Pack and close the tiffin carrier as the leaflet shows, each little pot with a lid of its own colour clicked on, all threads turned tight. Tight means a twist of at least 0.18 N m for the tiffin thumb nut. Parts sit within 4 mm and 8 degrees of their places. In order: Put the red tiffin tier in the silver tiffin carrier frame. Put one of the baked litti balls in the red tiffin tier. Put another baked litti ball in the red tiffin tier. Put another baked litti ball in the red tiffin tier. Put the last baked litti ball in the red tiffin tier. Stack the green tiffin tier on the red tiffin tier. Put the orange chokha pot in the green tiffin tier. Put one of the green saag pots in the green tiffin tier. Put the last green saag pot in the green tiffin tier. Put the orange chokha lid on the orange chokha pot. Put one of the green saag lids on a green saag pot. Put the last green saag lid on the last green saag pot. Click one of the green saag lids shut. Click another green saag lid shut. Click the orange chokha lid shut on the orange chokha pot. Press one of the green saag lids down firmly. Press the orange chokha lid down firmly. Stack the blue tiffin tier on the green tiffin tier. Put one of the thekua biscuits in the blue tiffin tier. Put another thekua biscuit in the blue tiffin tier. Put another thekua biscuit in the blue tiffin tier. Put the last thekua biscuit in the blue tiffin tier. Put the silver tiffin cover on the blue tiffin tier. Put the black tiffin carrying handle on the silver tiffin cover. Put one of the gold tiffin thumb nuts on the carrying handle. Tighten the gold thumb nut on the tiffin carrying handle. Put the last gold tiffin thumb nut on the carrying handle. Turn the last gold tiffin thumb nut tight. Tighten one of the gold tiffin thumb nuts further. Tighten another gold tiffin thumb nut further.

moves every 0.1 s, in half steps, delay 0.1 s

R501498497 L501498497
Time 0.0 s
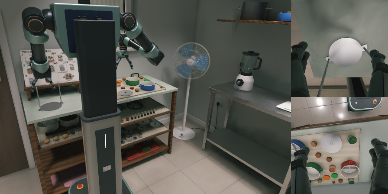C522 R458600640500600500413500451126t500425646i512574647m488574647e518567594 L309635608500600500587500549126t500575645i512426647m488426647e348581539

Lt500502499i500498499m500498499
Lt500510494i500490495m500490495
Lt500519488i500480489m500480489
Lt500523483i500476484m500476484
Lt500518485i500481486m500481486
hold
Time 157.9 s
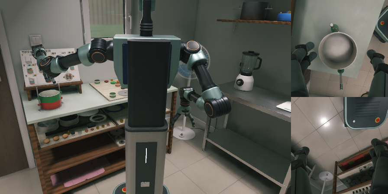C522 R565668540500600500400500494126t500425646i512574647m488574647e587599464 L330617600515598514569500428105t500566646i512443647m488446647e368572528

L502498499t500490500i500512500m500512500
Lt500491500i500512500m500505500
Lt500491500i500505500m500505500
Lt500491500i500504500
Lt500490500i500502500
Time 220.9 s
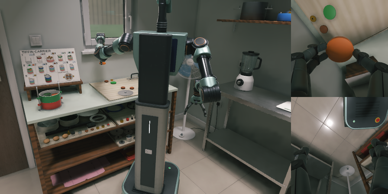C522 R596668584500600500403500525126t500425646i512574647m488574647e591599505 L395607719500600503500503400052t500536645i512466646m488468646e415574648

L503496498 B474497577
B473497579
B474497579
B475497577
B476497572
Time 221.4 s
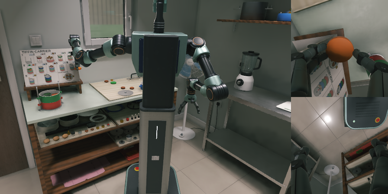C522 R584668591500600500400500493126t500425646i512574647m488574647e606599516 L351607656499600503532503405052t500536645i512466646m488468646e392574590

B477498567
B480498560
B483499553
B486499544
B489499533
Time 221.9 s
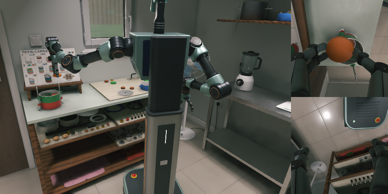C522 R576668594500600500404500473126t500425646i512574647m488574647e612599523 L335607609498600502550503414052t500536645i512466646m488468646e387574556

B493499522
B497500511
hold
hold
hold
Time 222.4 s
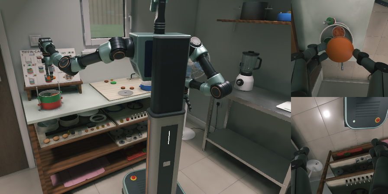C522 R573668594500600500405500468126t500425646i512574647m488574647e614599527 L332607596498600502555503417052t500536645i512466646m488468646e388574543

hold
hold
L505520504
L506550510500498500500
L506580510
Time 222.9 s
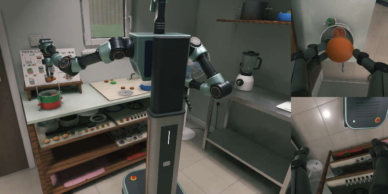C522 R573668594500600500405500468126t500425646i512574647m488574647e613599527 L332611597498600502555503417052t500536645i512466646m488468646e388574544

L503590510500498500500
L503582505500498500500
L503560501
L503542498
L504528500
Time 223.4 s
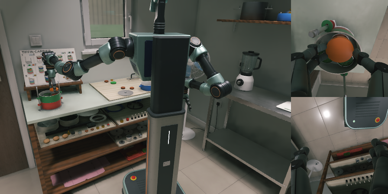C522 R573668594500600500405500468126t500425646i512574647m488574647e614599527 L332632599499600502556502417052t500536645i512466646m488468646e391582545

L504522500
L504520500
L503512498
hold
L502496499
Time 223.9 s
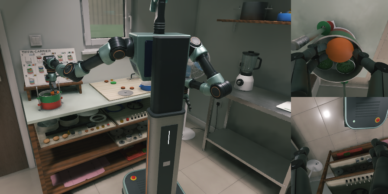C522 R573668594500600500405500468126t500425646i512574647m488574647e614599527 L333637599498600502556502417052t500536645i512466646m488468646e393584545

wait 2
L502498499
L500498500501500497500
L500502500
L502506499
L503508498
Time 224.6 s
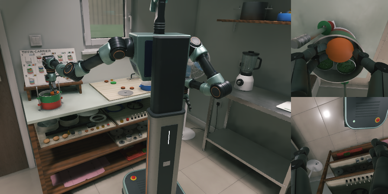C522 R573668594500600500405500468126t500425646i512574647m488574647e613599527 L332638600500600502556502417052t500536645i512466646m488468646e393583546

L503506498
hold
hold
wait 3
L501496497
hold
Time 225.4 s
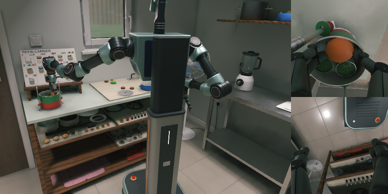C522 R573668594500600500405500468126t500425646i512574647m488574647e613599527 L333640599500600502556502417052t500536645i512466646m488468646e393584546

hold
L502496499
hold
Lt500489498i500508499m500507499
Lt500496500i500503500m500502500
Lt500501500i500499500m500499500
Lt500502500i500498500m500498500
Lt500502500i500498500m500498500
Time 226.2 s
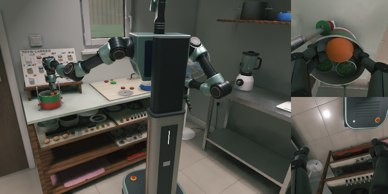C522 R573668594500600500405500468126t500425646i512574647m488574647e613599527 L332639599500600502556502417054t500537645i512465647m488467647e393584546

hold
L502494499
L502472499t500499500i500499500m500498500
L505446497
L515418491500498500500m500498500
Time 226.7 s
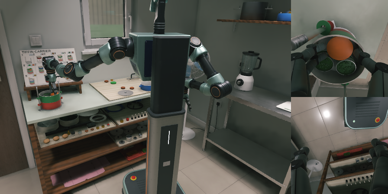C522 R573668594500600500405500468126t500425646i512574647m488574647e613599527 L332637599500600502556502417058t500539645i512464647m488465646e393583546

L526398482500492500500
L548398467501484502500
L570416458500478500500
L593446472499466498500
L608478493499454498500
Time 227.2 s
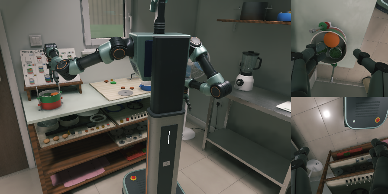C522 R573668594500600500405500468126t500425646i512574647m488574647e614599527 L342614593498600502565503424058t500538645i512463647m488463646e387575529

L592516521501454497500
L565538545501458497500
L525554564502470499500
L492560575502482499500
L481554570
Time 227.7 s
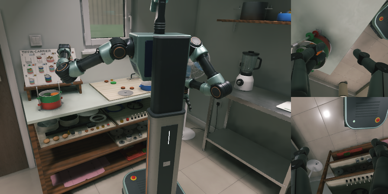C522 R573668594500600500405500468126t500425646i512574647m488574647e613599527 L361618601497600501588503453058t500538645i512463647m488463646e391582529

L479540555
L484522531499500503500
hold
hold
L501498497
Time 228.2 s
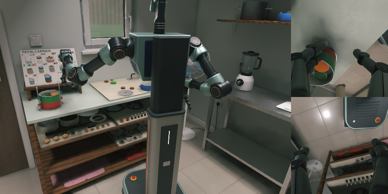C522 R573669594500600500405500468126t500425646i512574647m488574647e613599527 L356628613498600501590502456058t500538645i512463647m488463646e398591547

hold
B502499496
B508498486
B515496472
B523493458
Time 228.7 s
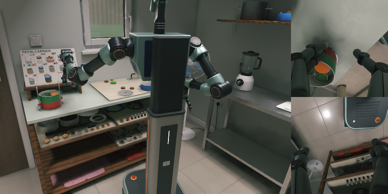C522 R575668594500600500404500471126t500425646i512574647m488574647e613599526 L359628619497600502588503454058t500538645i512463647m488463646e398591556

B529491447
B534489436
B537487430
B537486429
B538486427
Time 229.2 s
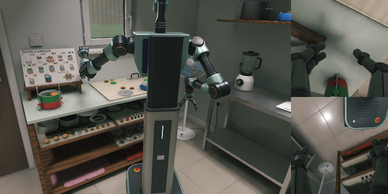C522 R586668600500600500400500490126t500425646i512574647m488574647e610599525 L379628667498600502578503437058t500538645i512463647m488463646e405591593

B536488430
B533489436
B529490444
B523492456
B517495467
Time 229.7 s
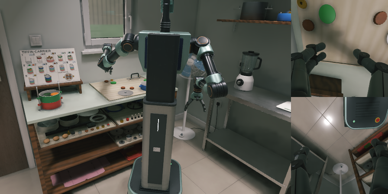C522 R602669602500600500401500515126t500425646i512574647m488574647e607599523 L418628719498600502559503420058t500538645i512463647m488463646e425591641

B509497481
hold
hold
hold
hold
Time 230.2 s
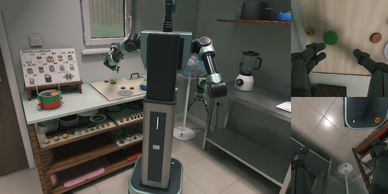C522 R606668601500600500402500522126t500425646i512574647m488574647e605599522 L430628729498600502554503416058t500538645i512463647m488463646e431591652

hold
hold
hold
hold
L490518506t500503500i500497500m500497500
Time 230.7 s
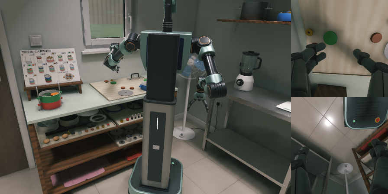C522 R606669602500600500402500522126t500425646i512574647m488574647e605599523 L430628730498600502554503416058t500538645i512463647m488463646e432591652

L480542517t500508500i500492500m500492500
L473570528500498500500
L469588530
L476602522
L487598513
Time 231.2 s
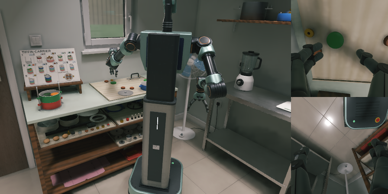C522 R606668601500600500402500522126t500425646i512574647m488574647e605599523 L424642735499600502555502417072t500545645i512456647m488456647e437592656

L495574503
L499550498
L499524498
L502506499
hold
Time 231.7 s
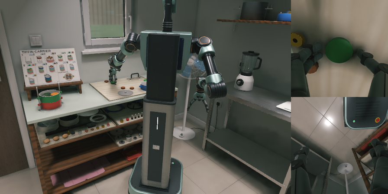C522 R606668601500600500402500522126t500425646i512574647m488574647e605599523 L422660737499600502555502416074t500546645i512456647m488456646e442592659

hold
Lt500495500i500504500m500504500
Lt500487500i500512500m500512500
Li500512500m500512500
Lt500495500i500502500m500502500
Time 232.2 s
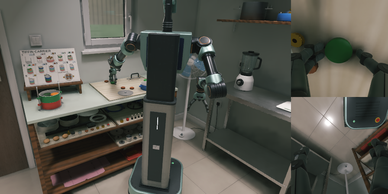C522 R606669601500600500402500522126t500425646i512574647m488574647e605599523 L423660737499600502555502416063t500542645i512462647m488462647e442592659

Lt500491499i500505499m500505499
L497504499t500486498i500509499m500509499
L497500499t500484497i500510498m500510498
L497482499t500485498i500509499m500510499
L496458498i500510498
L488428488502496499500m500511498
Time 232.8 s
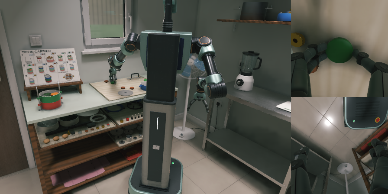C522 R606669601500600500402500522126t500425646i512574647m488574647e605599523 L422659737498600502555502416052t500535645i512466646m488466646e442593659

L481408481500492500500
L473396474500490500500
L469392472500488500500
L468394470500486500500
L465392470499486498500
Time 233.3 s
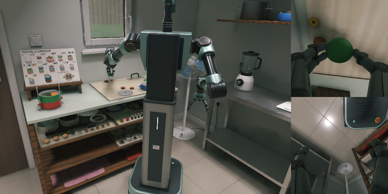C522 R606668601500600500402500522126t500425646i512574647m488574647e605599523 L417636732498600503561503421052t500535645i512467646m488466646e430588653

L468400470499488498500
L469406472500488500500
L477428477500490500500
L483448484497494499500
L492474491
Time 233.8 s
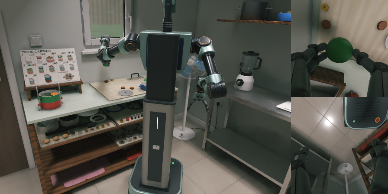C522 R606668601500600500402500522126t500425646i512574647m488574647e605599523 L408609725498600502570503429052t500535645i512467646m488466646e418576649

L500490496500498500500
hold
L502498499500500500500
hold
hold
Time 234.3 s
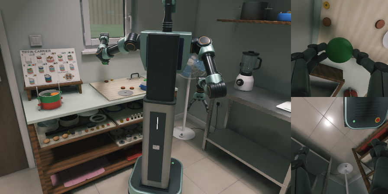C522 R606668601500600500402500522126t500425646i512574647m488574647e605599523 L407607725498600502571502429052t500535645i512467646m488466646e418576650

L502498496
hold
B498501503
B491505513
B481510527
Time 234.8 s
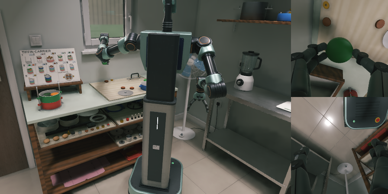C522 R606669602500600500402500521126t500425646i512574647m488574647e605599523 L407608724498600502571502429052t500535645i512467646m488466646e418576649

B471514541
B462518553
B455521563
B452522567
B450522571
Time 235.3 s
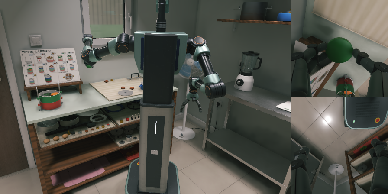C522 R587668597500600500400500502126t500425646i512574647m488574647e601598519 L367608679498600501583502444052t500535645i512467646m488466646e390575601

B450522572
B451522570
B455521564
B461518555
B469515545
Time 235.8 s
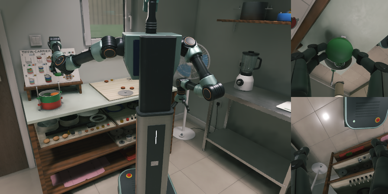C522 R566668587500600500402500478126t500425646i512574647m488574647e599599516 L333608615498600501594502466052t500535645i512467646m488466646e375576552

B477511534
B489506518
hold
hold
hold
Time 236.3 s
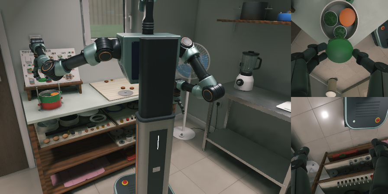C522 R557668582500600500405500468126t500425646i512574647m488574647e598599515 L324607585498600501597503476052t500535645i512467646m488466646e372576526

hold
hold
hold
hold
hold
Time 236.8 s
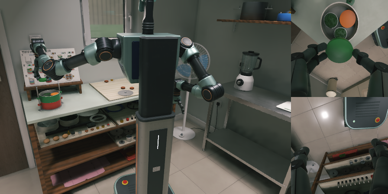C522 R557668582500600500405500468126t500425646i512574647m488574647e597599514 L323607585498600501597502475052t500535645i512467646m488466646e372576527

L504522507
L506550510498500501500
L506578510
L505590509
L505580504
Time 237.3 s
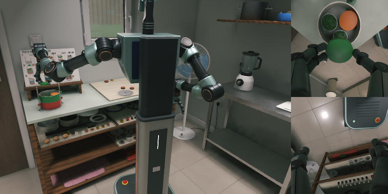C522 R557668582500600500405500468126t500425646i512574647m488574647e597599514 L324618587497600500597502475052t500535645i512467646m488466646e374580528

L504560502
L502542499
L501528497
L502522496
L503520498
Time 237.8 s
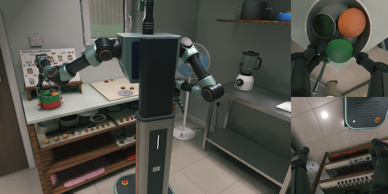C522 R557668582500600500405500468126t500425646i512574647m488574647e597599514 L324635588497600499597502475052t500535645i512467646m488466646e377586528

L503510498
hold
hold
L501498497498502501500
hold
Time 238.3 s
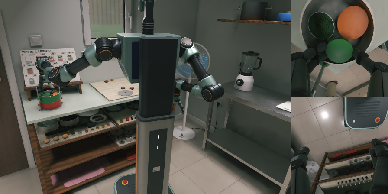C522 R557668582500600500405500468126t500425646i512574647m488574647e597599514 L324637588497600499597503475052t500535645i512467646m488466646e377587528

L501502497
L501506497
L502508499
L502506499
hold
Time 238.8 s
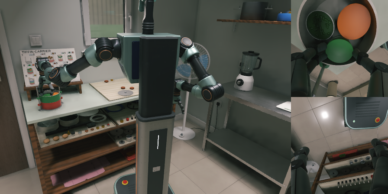C522 R557668582500600500405500468126t500425646i512574647m488574647e597599514 L324639587497600499597503475052t500535645i512467646m488466646e378587529

hold
hold
Lt500493499i500505500m500505500
Lt500501500i500501500m500501500
Lt500501500i500499500m500499500
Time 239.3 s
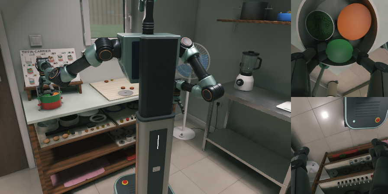C522 R557668582500600500405500468126t500425646i512574647m488574647e597599514 L324639587497600499597503475054t500537646i512466647m488466647e378588529

Lt500503500i500497500m500497500
hold
Lt500501500
L502488499
L502470499
L503448501
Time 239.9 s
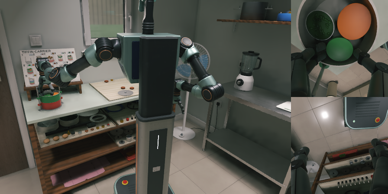C522 R557668582500600500405500468126t500425646i512574647m488574647e597599514 L324639587497600499597503475058t500539645i512463647m488463647e378587528

L503428501
L503418498
L503412498
L502422499
L502440499
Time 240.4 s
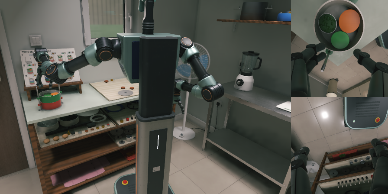C522 R557668582500600500405500468126t500425646i512574647m488574647e597599514 L324620588497600499597503475059t500539645i512463647m488463647e374581528

L503466498
L503484498
L502494499
hold
hold
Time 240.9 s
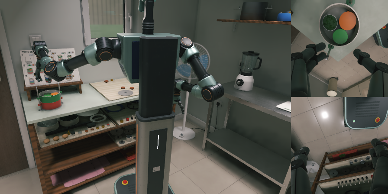C522 R557668582500600500405500468126t500425646i512574647m488574647e597599514 L324612588497600499597503475059t500539645i512463647m488463647e373578529

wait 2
B502499495
B505497487
B509495478
B513493469
B516491460
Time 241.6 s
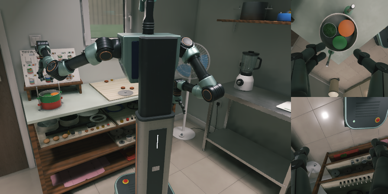C522 R560668582500600500404500472126t500425646i512574647m488574647e597599513 L327612596497600499596503471059t500539645i512463647m488463647e374578537

B518490452
B521488444
B524486438
B526484433
B528483428
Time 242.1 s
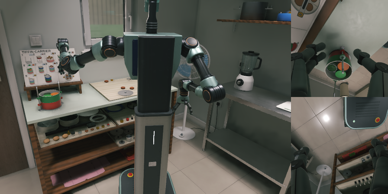C522 R573668583500600500400500491126t500425646i512574647m488574647e597599508 L347612641497600500588503453059t500539645i512463647m488463647e382578574

B529483425
B530482421
B530481420
B530481419
B530481419
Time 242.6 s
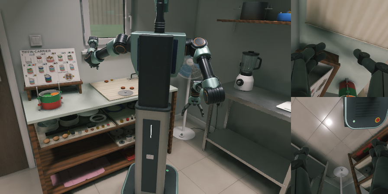C522 R595668579500600500403500523126t500425646i512574647m488574647e594599499 L400612706497600500569502428059t500539645i512463647m488463647e415578636

B530482422
B529483424
B527484428
B526484433
B523486440
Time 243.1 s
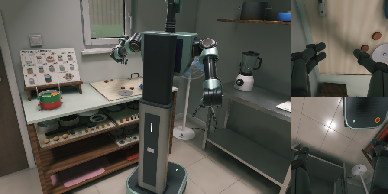C522 R612668570500600500412500548126t500425646i512574647m488574647e590599494 L456612744497600501548502412059t500539645i512463647m488463647e447578668

B521488445
B518490452
B515491461
B512493469
B509496478
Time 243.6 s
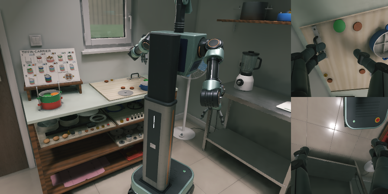C522 R622668561500600500423500564126t500425646i512574647m488574647e586599490 L504612761497600502529503404059t500539645i512463647m488463647e480578689

B505498488
hold
hold
hold
hold
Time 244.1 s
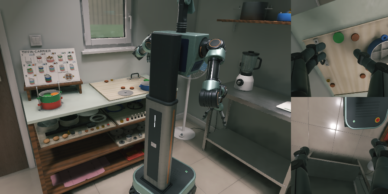C522 R624668558500600500426500567126t500425646i512574647m488574647e585599490 L514612764497600502525503403059t500539645i512463647m488463647e488578693

hold
L496518498500490500500t500502500i500497500m500497500
L489544497500478500500t500507500i500492500m500492500
L482570497502468499500t500507500
L477588497502460499500
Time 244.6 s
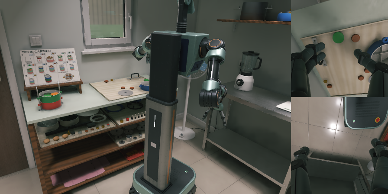C522 R624668558500600500426500567126t500425646i512574647m488574647e585599490 L513619764497600502536503407067t500542646i512459647m488459647e486581691

L476596498502456499500
L478590499502458499500
L484570496502466499500
L489546497502476499500
L493522497502488499500
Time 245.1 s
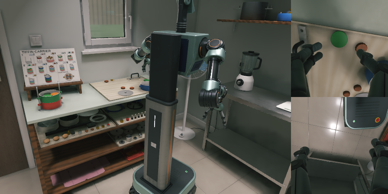C522 R624668558500600500426500567126t500425646i512574647m488574647e585599490 L508640764498600501565503424073t500546645i512456647m488455647e485586687

L499504498
hold
hold
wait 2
L501516497
L501540497
